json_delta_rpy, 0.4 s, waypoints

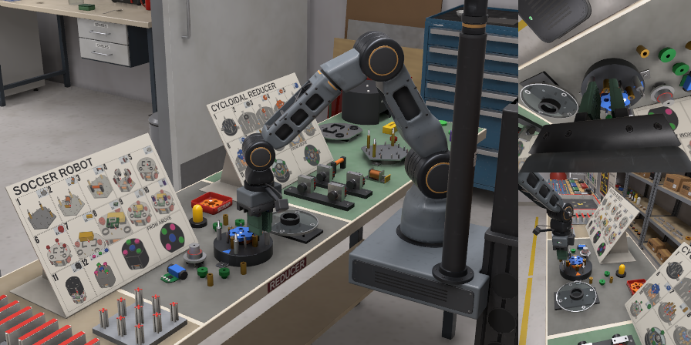R 376 267 87, 0 0 -100, 29 96 0, 18. Base. Camera -544 1677 899, 51 -78 -37, -84 -54 -2

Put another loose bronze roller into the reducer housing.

{"arm": {"position": {"x": 8.8, "y": 36.2, "z": 41.3}, "rotation": {"roll": -0.2, "pitch": 0.2, "yaw": -22.6}}}
